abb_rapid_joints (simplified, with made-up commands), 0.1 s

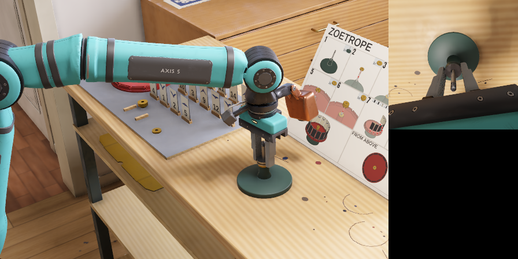R joints 17 12 88 0 79 -33, 749 -217 68, 0 0 -100, -26 97 0, 31. Camera 178 -1332 888, 30 81 -51, 92 -39 -8
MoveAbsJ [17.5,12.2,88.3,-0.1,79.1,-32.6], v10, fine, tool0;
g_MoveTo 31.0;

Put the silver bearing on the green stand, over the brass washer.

MoveAbsJ [17.4,12.2,88.7,-0.1,78.8,-32.5], v30, fine, tool0;
g_MoveTo 0.9;
